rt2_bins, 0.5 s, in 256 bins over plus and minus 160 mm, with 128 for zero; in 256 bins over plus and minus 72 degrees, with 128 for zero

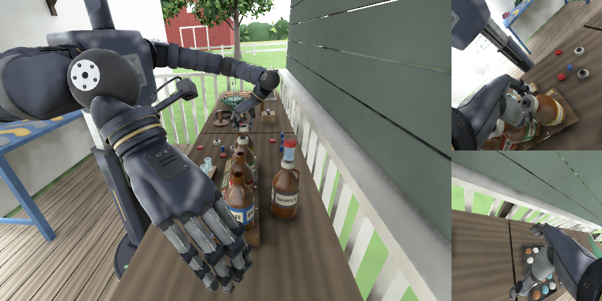R 631 -439 348, 0 0 -100, 95 -30 0, 96, tips 15 -26 115, 21 120 115, 4 120 116, -13 121 113, -28 116 93. L 473 213 229, 0 -1 -100, 97 23 0, 34, tips 10 -21 124, 25 -70 125, 7 -71 126, -10 -43 56, -22 -42 51. Base. Camera 752 -597 583, -37 80 -48, 92 39 -6

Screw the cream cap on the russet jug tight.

0 128 128 128 128 128 128 0 128 128 128 128 128 128 128 128 128 128 128 128 128 128 128 128 128 128 128 128 128 117 129 144 130 129 117 129 128 118 129 128 130 130 128 129 129 128 128 128
